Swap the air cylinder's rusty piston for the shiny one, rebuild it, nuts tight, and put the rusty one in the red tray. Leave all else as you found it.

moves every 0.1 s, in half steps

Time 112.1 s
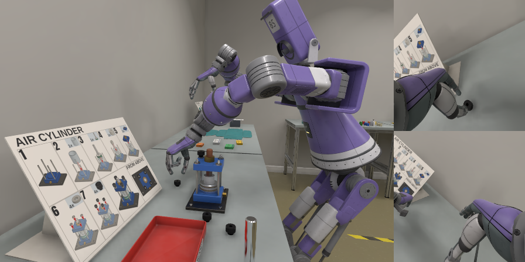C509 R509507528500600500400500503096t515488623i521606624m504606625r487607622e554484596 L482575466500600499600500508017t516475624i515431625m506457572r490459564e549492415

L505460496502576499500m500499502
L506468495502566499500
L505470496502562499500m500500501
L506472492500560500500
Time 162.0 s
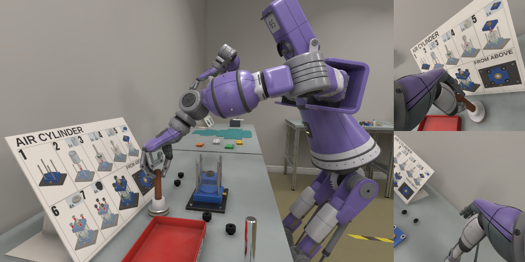C509 R509507527500600500400500503096t515488623i521606624m504606625r487607622e554484595 L472561413500600500597500523011t515467624i524441626m506441625r490457556e566493396

hold
L502502499500498500500t502489497i499506498m500504498
L502502499500496500500t499500500i500501500m499500500r500501501
L500502500500500500500t500501500i500499500m500499500e497492503
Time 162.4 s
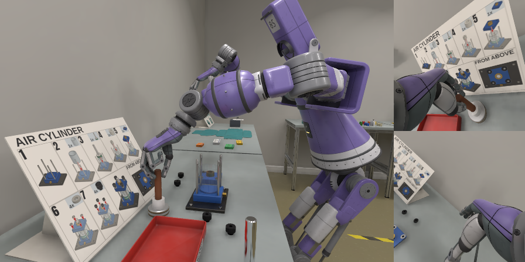C509 R509507528500600500400500503096t515488623i521606624m504606625r487607622e554484596 L472561413500600500597500525014t515469625i525440626m506440625r490457556e566493396

L500502500500506500500t500501500i500498500m500498500e498492501
L502500499499502498500t500501500i500498500m500498500
L502502499502496499500t500502500i500497500m500497500
L502508499513496502500t500508499i500490499m500492500r500501503
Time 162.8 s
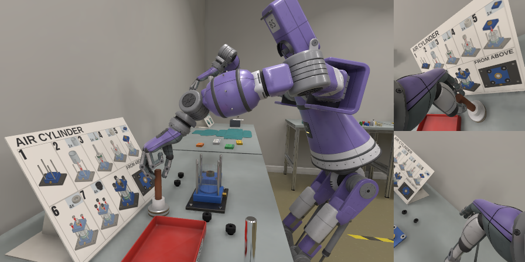C509 R509507527500600500400500503096t515488623i521606624m504606625r487607622e554484595 L472561412500600500597500524018t515470625i525438626m506438625r490458556e565492396

L500514497527502506500t500512499i499486499m500487500r500501505
L502526493547504512500t500515500i499484500m500484500r500501505
L503534492564502515500t500510500i499490500m500489500r500501506
L502542487560498514500
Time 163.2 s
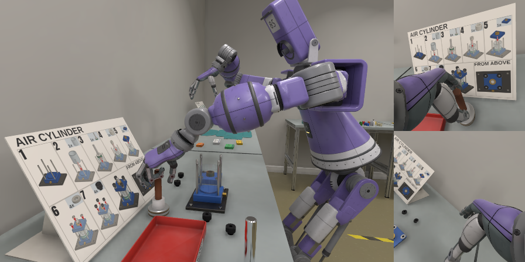C509 R509507527500600500400500503096t515488623i521606624m504606625r487607622e554484596 L473567413492592538597499523051t515486624i524420625m506420625r490460564e571499392

L499546490545498511500r500500503
L499548496524498509500
L500550497r500500501
L500544500
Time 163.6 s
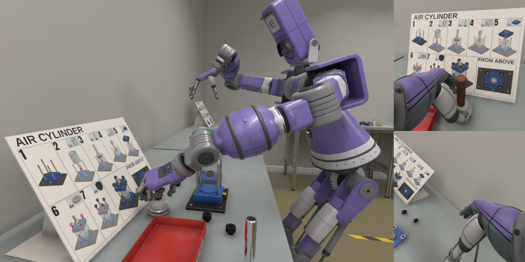C509 R509507528500600500400500503096t515488623i521606624m504606625r487607622e554484596 L472577412487585551597500524053t515487624i523420625m506419625r490460566e572510393

L501534502
L500520500
L500508500
hold
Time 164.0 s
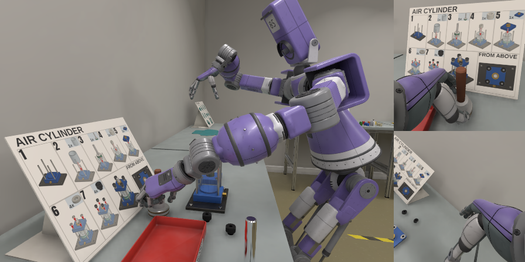C509 R509507527500600500400500503096t515488623i521606624m504606625r487607622e554484596 L472581412487585551597500524053t515487624i523420625m506419625r490460566e571513394

hold
Lt500498500i500502500m500501500
Lt500492500i500507500m500507500
Lt500488500i500512500m500512500
Lt500489500i500511500m500512500
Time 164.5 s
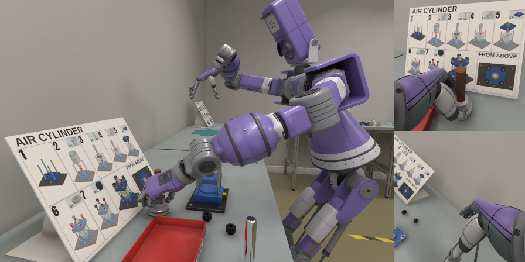C509 R509507527500600500400500503096t515488623i521606624m504606625r487607622e554484595 L472581412487585551597500524039t515480624i524427625m506426625r490460566e571513394

Lt500498500i500501500m500501500
Lt501495499i500501500m500501499r500500498
Lt501490498i500503499m500503498r500500497
Lt501489498i499506499m500506499r500500497
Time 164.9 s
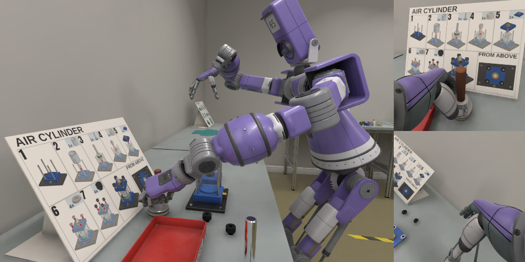C509 R509507527500600500400500503096t515488623i521606624m504606625r487607622e554484595 L472581412487585551597500524030t515475624i524430625m506430625r490460564e571513394

Lm500506499r500500497
Li499506499r500500497
Lr500500497
Lt500490498i500505499r500500497
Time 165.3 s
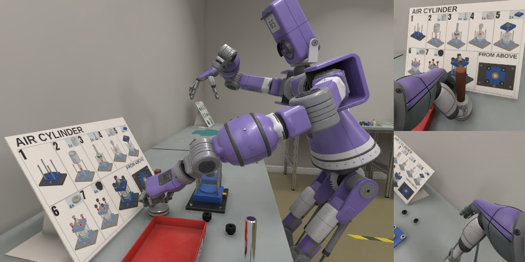C509 R509507527500600500400500503096t515488623i521606624m504606625r487607622e554484595 L472581412487585551597500524029t515475624i523431625m506431625r490460560e571513394

L500488500
L500472500r500499497
L500452500
L500436500
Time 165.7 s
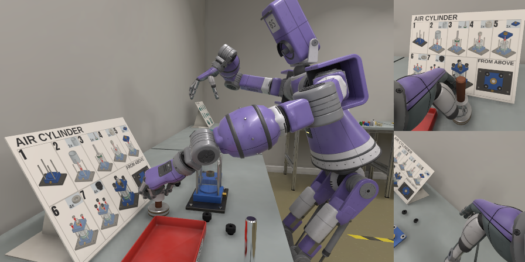C509 R509507527500600500400500503096t515488623i521606624m504606625r487607622e554484595 L472573412487585551597500524029t515475624i524431625m506430625r490459557e572510392

L500428500t501490498r500499499
L500428500
L500428500
L500426500
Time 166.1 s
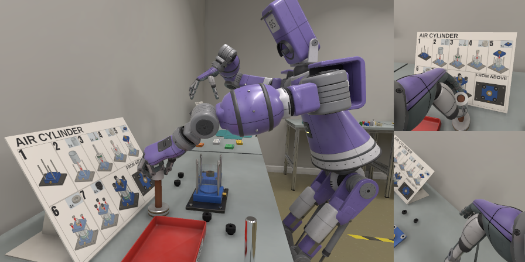C509 R509507528500600500400500503096t515488623i521606624m504606625r487607622e554484595 L472557412487585551597500524029t515475624i524431625m506431625r490458556e575503389

L504424499502488499500
L509420492502472499500e529454482
L529440469499454498500
L550468442499440498500
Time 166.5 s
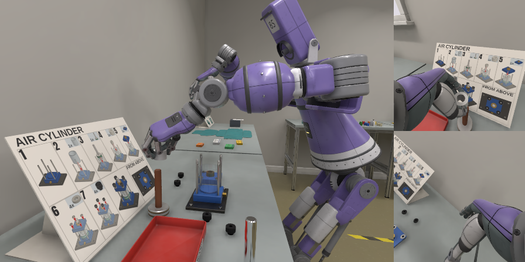C509 R509507528500600500400500503096t515488623i521606624m504606625r487607622e554484595 L477543407475585546588500548029t515475624i524431625m506431625r490458556e582495385

L561492427501436502500
L566504421501438502500
L566510421500440500500
L566512418500438500500
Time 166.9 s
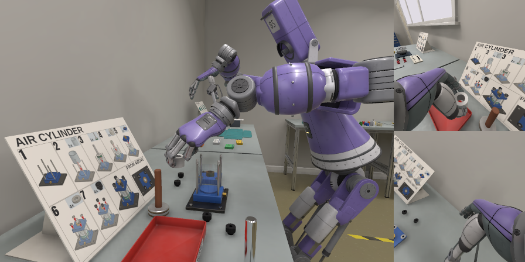C509 R509507527500600500400500503096t515488623i521606624m504606625r487607622e554484595 L490543389456585529556501583029t515475624i524431625m506431625r490458556e598496380

L565514419502440499500
L566514418502440499500
L566514418500438497500
L565514422500440497500
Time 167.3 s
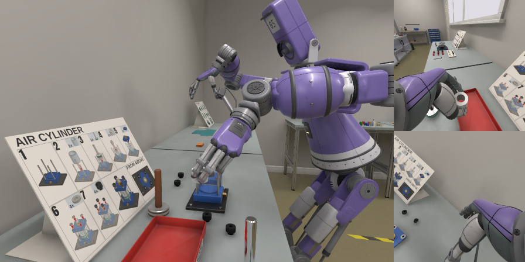C509 R509507527500600500400500503096t515488623i521606624m504606625r487607622e554484596 L504546371447585508514500599029t515475624i524431625m506430625r490458556e607498378

L565514419499440498500
L563514420499440498500
L560514423500442497500
L559512424502442499500
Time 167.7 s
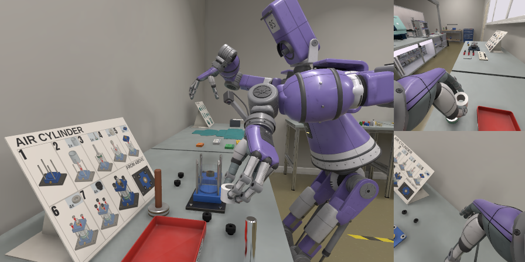C509 R509507528500600500400500503096t515488623i521606624m504606625r487607622e554484596 L517548355448584487475500597029t515475624i524431625m506430625r490458556e609498378

L545510442502456499500
L531508462500470497500
L516504478499484498500
L505502493499494498500
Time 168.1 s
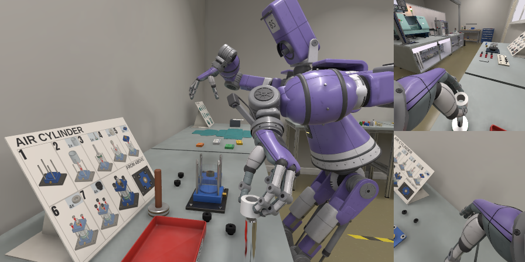C509 R509507527500600500400500503096t515488623i521606624m504606625r487607622e554484595 L524549345453585475453500588029t515475624i524431625m506430625r490458556e609498378

hold
hold
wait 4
L501502502
L503504503
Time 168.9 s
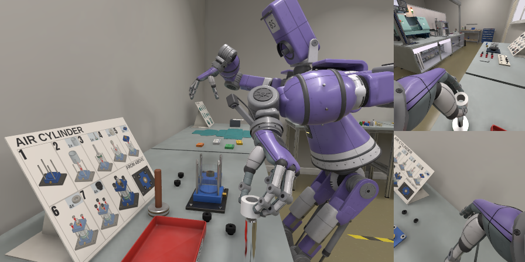C509 R509507527500600500400500503096t515488623i521606624m504606625r487607622e554484595 L524550346454585475452500588029t515475624i524431625m506430625r490458556e608498378

L503508503
L501510502
L500508500
L500508500
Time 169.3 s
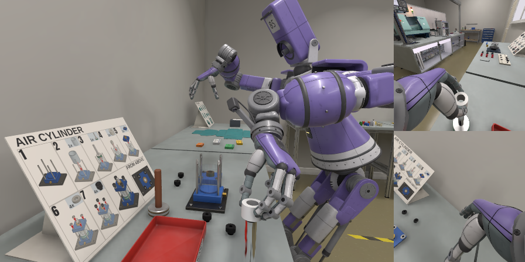C509 R509507527500600500400500503096t515488623i521606624m504606625r487607622e554484595 L525551346454585475452500588029t515475624i524431625m506430625r490458556e608498378

L500510500
L500510500
L500508500
L500508500
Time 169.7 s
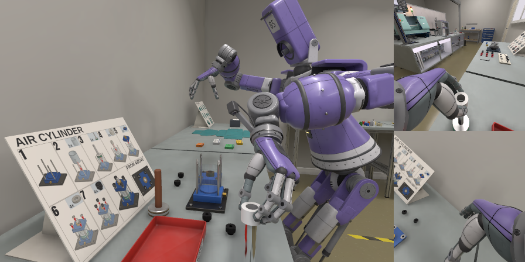C509 R509507528500600500400500503096t515488623i521606624m504606625r487607622e554484595 L525553346454585475453500588029t515475624i524431625m506431625r490458556e608499378

L500510500
L500508500
hold
L500502500
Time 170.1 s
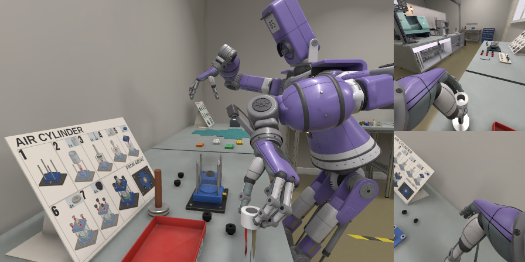C509 R509507528500600500400500503096t515488623i521606624m504606625r487607622e554484595 L524555346454585475452500588029t515475624i524431625m506431625r490458556e608499378

hold
hold
L500512500
L502528499
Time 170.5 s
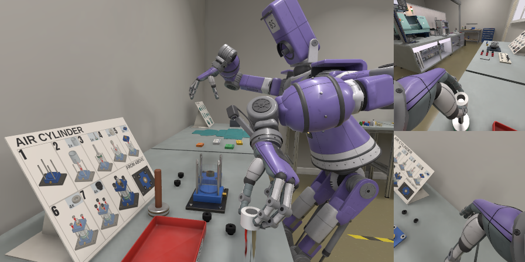C509 R509507528500600500400500503096t515488623i521606624m504606625r487607622e554484595 L525556346454585475452500588029t515475624i524431625m506431625r490458556e607499378

L500548500
L500562500
L500568500
L500568500
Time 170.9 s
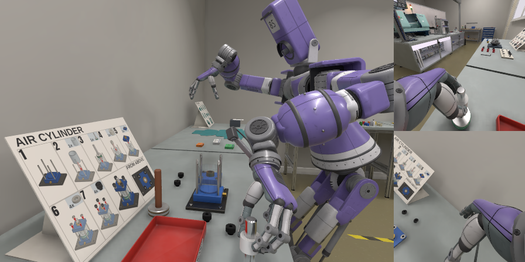C509 R509507528500600500400500503096t515488623i521606624m504606625r487607622e554484595 L524569346454585475452500588029t515475624i524431625m506431625r490458556e603500379

L500560500e471506504
L500550500e476502506
L500532500
L502518499
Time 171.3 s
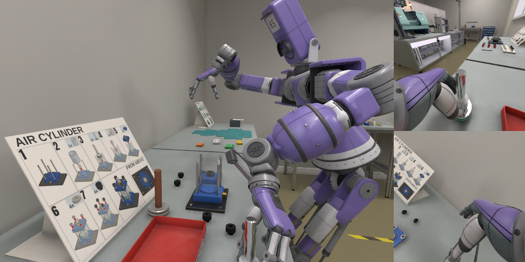C509 R509507527500600500400500503096t515488623i521606624m504606625r487607622e554484596 L524580346454585475452500588029t515475624i524431625m506431625r490458556e598502380

L502508499
hold
L500500500
hold
Lt501492498i499503499m500504498r500499500
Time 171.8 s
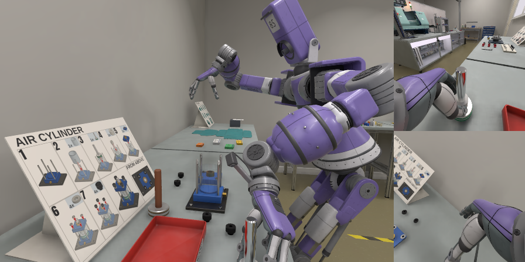C509 R509507528500600500400500503096t515488623i521606624m504606625r487607622e554484596 L525581346454585475452500588029t515475624i524431625m506431625r490458556e598502380

L500500500501498502500t500497500i500501500m500501500
Lt500501500i500499500m500499500r500501500
L500500500500500500500t500501500i500499500m500499500r500501500
L500498500500504500500t500502500i500498500m500498500
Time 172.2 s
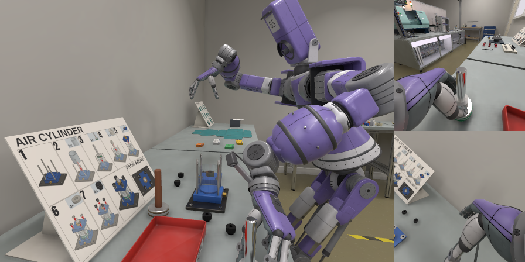C509 R509507528500600500400500503096t515488623i521606624m504606625r487607622e554484596 L525581346453585475452500588033t515477624i524430625m506429625r490458556e598502380

L500486500t500502500i500497500m500497500
L499468498502500499500t500505500i500494500m500494500r500500502
L497446497503498492500t500506500i500494500r500501505
L495430497508498482500r500502506
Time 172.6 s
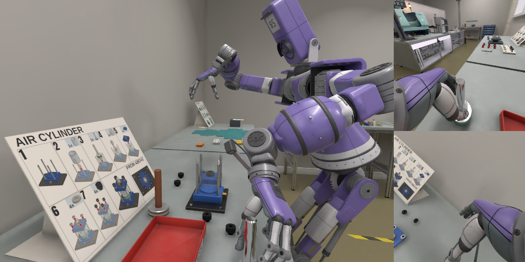C509 R509507527500600500400500503096t515488623i521606624m504606625r487607622e554484596 L524572346457587477452500588044t515482624i524424625m506424625r490459560e601500379

L492432494521498457500t500502500r500501506
L491442492533500434500r500500505
L487460498532502443500r500500503e410478525
L490474501522500459500r500500502e427484527
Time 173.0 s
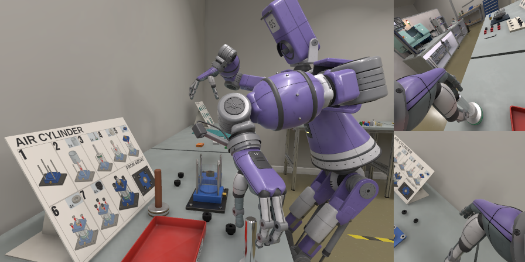C509 R509507527500600500400500503096t515488623i521606624m504606625r487607622e554484596 L524561345494600497452500588046t515484624i524423625m506423625r490460565e589497383

L497486500511500479500
hold
hold
L499500498
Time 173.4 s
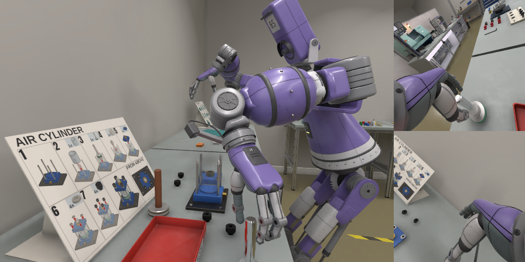C509 R509507527500600500400500503096t515488623i521606624m504606625r487607622e554484595 L524561346500600501452499588046t515484624i524423625m506423625r490460566e584496384

hold
Lt500497500i500503500m500503500
Lt500491500i500508500m500508500
Lt500488500i500512500m500512500
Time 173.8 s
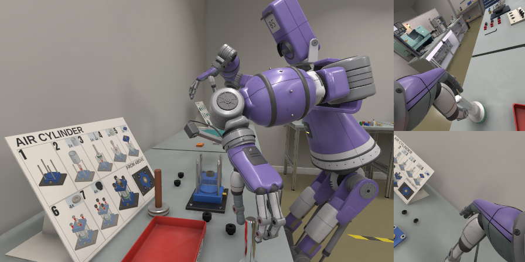C509 R509507527500600500400500503096t515488623i521606624m504606625r487607622e554484596 L524561346500600500452500588034t515478624i524428625m506429625r490460566e584496384

Lt500489500i500512500m500512500
Lt500489500i500512500m500512500
Lt500491500i500505500m500505500
Lt500500499i500503500m500502500
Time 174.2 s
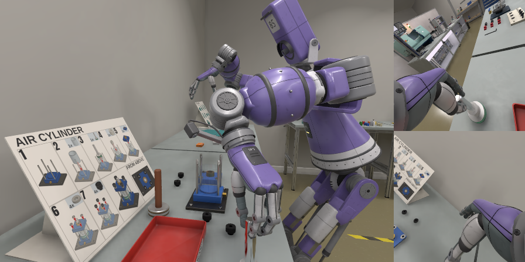C509 R509507528500600500400500503096t515488623i521606624m504606625r487607622e554484596 L524560346500600500452500588015t515469625i524440626m506439626r490460566e584496384

Lt501493497i499503498m500504497r500500499
Lt501485495i499507497m499508496r500500497
Lt502479492i498509496m499510495
Lt502480493i498508497r500500497
